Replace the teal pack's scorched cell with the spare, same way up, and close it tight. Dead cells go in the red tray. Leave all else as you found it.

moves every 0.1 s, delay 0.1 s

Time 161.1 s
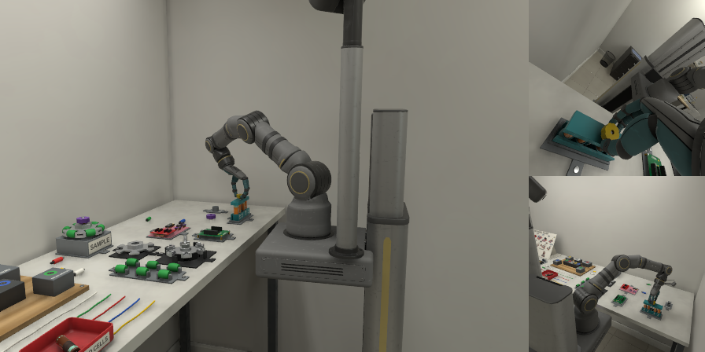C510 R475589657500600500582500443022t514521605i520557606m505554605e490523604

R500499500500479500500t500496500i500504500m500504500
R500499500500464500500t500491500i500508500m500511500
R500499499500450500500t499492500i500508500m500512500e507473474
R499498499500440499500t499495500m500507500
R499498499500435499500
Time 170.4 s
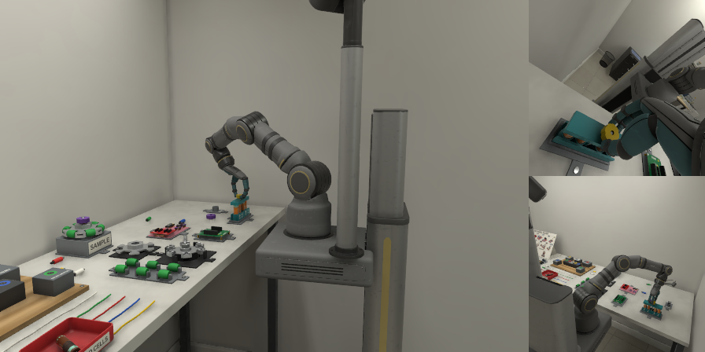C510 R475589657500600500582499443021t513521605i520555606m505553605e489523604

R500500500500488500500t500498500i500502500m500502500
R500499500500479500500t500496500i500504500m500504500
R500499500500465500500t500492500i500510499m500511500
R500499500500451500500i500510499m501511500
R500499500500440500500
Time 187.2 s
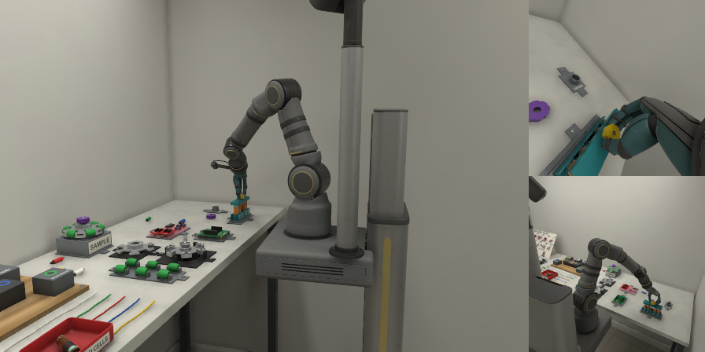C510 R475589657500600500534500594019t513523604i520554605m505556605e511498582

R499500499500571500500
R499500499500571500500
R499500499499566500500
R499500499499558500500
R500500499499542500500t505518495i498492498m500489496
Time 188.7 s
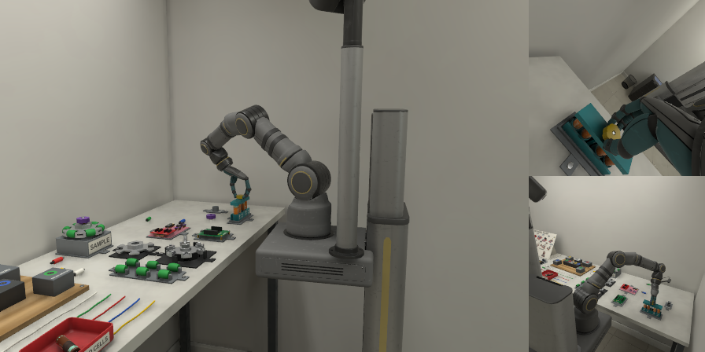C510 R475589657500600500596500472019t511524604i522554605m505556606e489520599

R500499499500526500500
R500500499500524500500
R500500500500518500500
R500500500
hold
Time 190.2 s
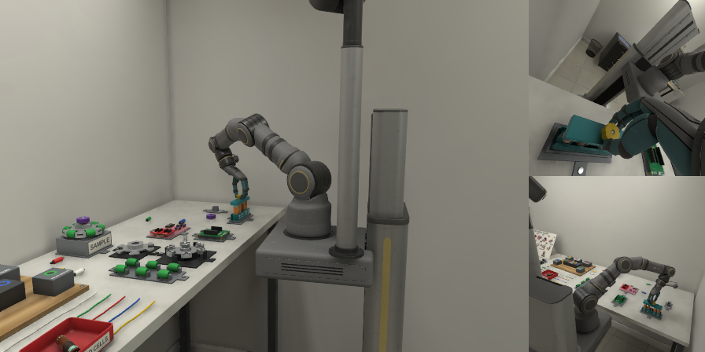C510 R475589657501600500569500428018t511524604i520555605m505554605e490525606

hold
Rt510517495i498490497m499492497
Rt503506499i499497499m500497499
Rt500499500i500501500m500501500
Ri500501500
Rt501498500i500502500m500502500
Rt501498500i500502500m500502500
Rt502494500i500506500m500506500
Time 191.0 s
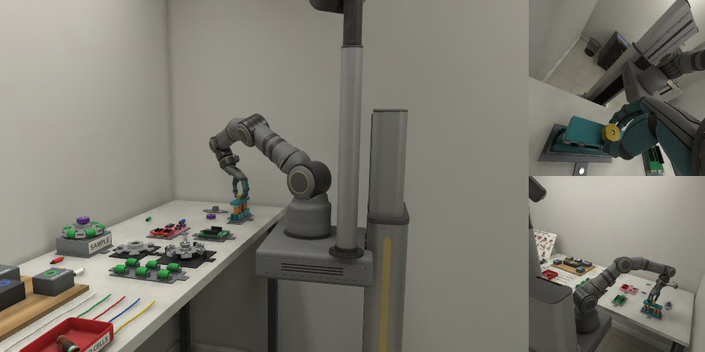C510 R475589657500600500568500427023t510521604i520557605m505557605e490525606

Rt502489500i500511500m500511500
Rt502488500i500512500m500512500
Ri500507500
Rt501496500i500503500
hold
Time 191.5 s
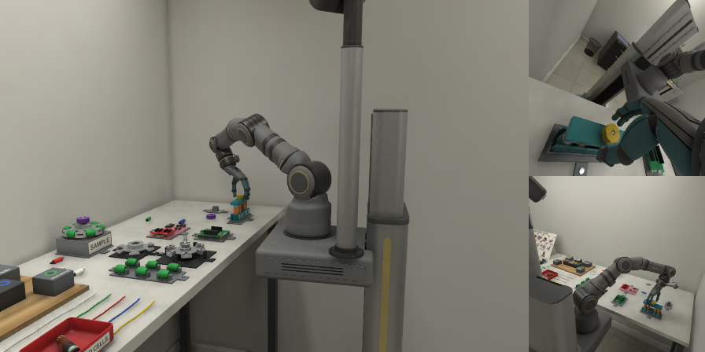C510 R475589657500600500568500427049t512508605i520570605m505570605e490525606

R500498500
R500492500500497500500
R500485500500493500500
R500477499500489500500
R502472497500486500500
R506469490500482500500
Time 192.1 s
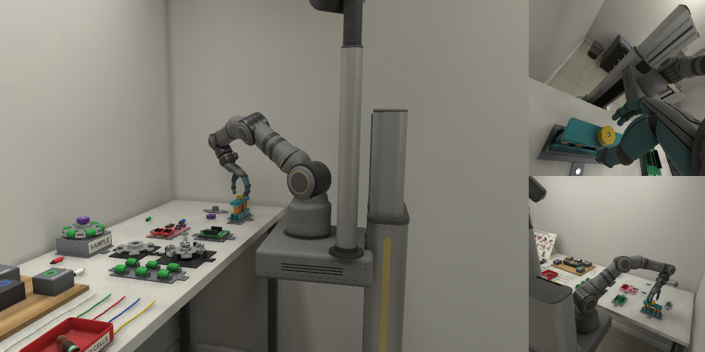C510 R475585657500600500573500431050t512508605i520570605m505570605e490524605

R510469483500480500500
R514470476500478500500
R517472473500478500500
R517475473500480500500
R515478476500482500500
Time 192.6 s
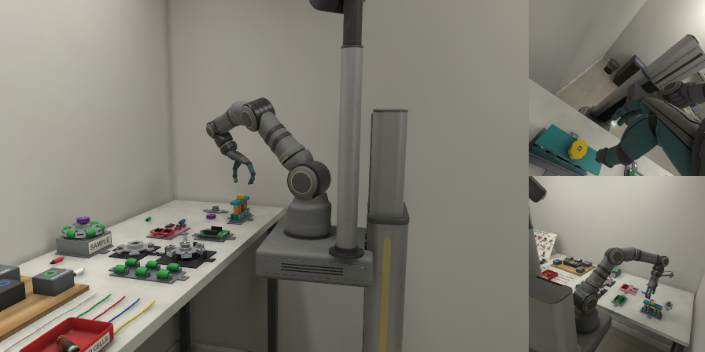C510 R479573650500600500589500454050t512508605i520570605m505570605e495511594

R511483481499486499500
R508487486499490499500
R505493492500494499500
R502496497500497500500
R501499499
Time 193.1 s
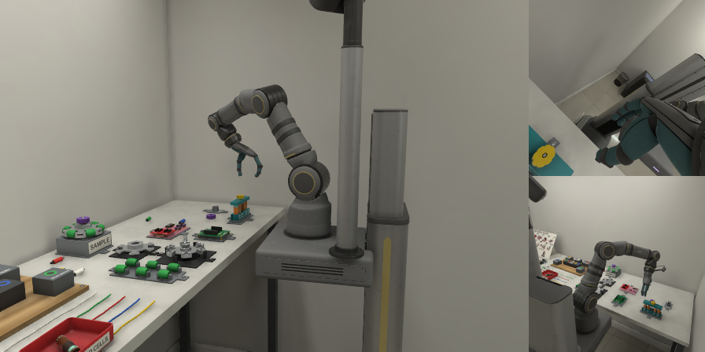C510 R484566642500600500596500472050t512508605i520570605m505570605e503502585

hold
hold
hold
hold
hold
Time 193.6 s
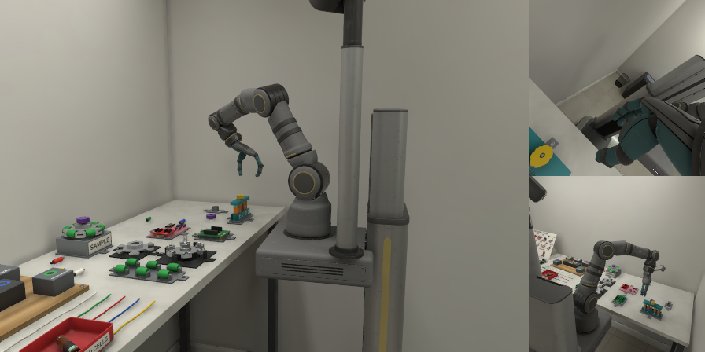C510 R485566642500600500596500473050t512508605i520570605m505570605e504502584

hold
hold
hold
hold
hold
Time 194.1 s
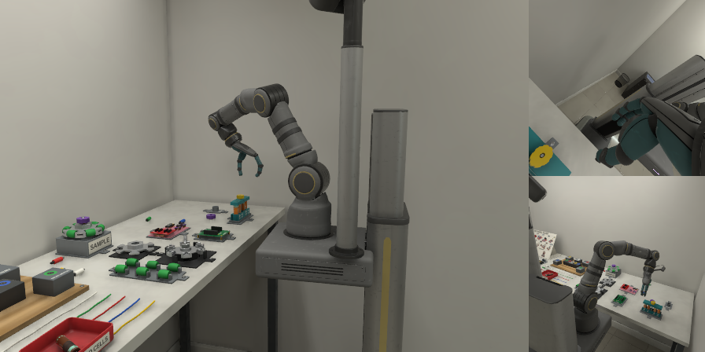C510 R485566642500600500596500473050t512508605i520570605m505570605e504502584

done
